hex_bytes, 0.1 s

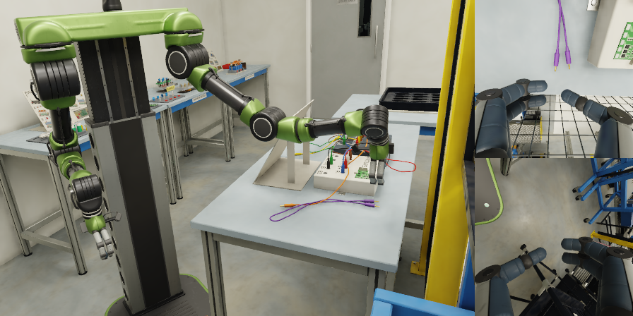R -464 698 994, 30 84 -46, 46 -55 -70, 20, tips 0 -19 129, 12 18 130, -12 18 131. L 424 544 1108, 6 100 -1, 50 -2 87, 19, tips 0 19 130, 12 -17 131, -12 -17 130. Base. Camera 1505, -3 36 93, 100 7 0

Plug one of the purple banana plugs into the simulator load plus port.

7FC7FF800800800800D688008008008008008008008008008517F0889800800800D8B800800800800800800800800800800800800
